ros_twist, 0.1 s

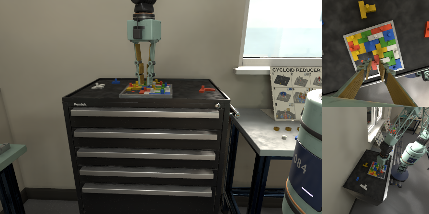R 567 -469 68, 0 0 -100, -91 41 0, 30. Base. Camera 454 425 232, 5 -95 -31, -100 -5 0

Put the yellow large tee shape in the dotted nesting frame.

twist: {linear: {x: -0.028, y: -0.191, z: 0.019}, angular: {x: 0.03, y: 0.00, z: -0.59}}
gripper: {position: 0.030}
cmd_vel: {linear: {x: 0.000, y: 0.000}, angular: {z: 0.00}}
